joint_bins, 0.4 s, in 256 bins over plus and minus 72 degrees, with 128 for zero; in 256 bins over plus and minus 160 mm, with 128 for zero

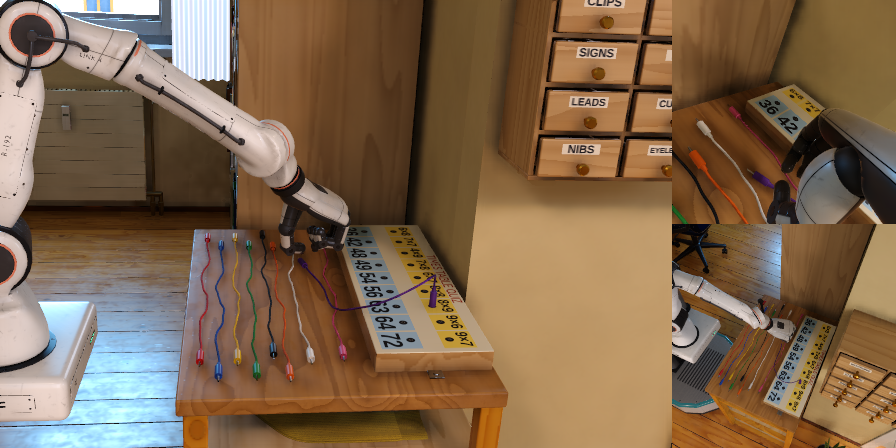R joints -14 8 116 31 29 -44, 589 226 818, -8 19 -98, 92 39 0, 3, tips 25 49 154, 25 85 157, 9 62 105, -14 57 94, -30 55 84. Torso joints 332. Base. Camera 454 -1249 1438, 12 93 -35, 99 -11 5

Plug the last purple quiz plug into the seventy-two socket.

128 129 129 131 126 126 6 128 128 128 128 128 128 128 128 128 128 128 128 128 128 128 128 128 128 128
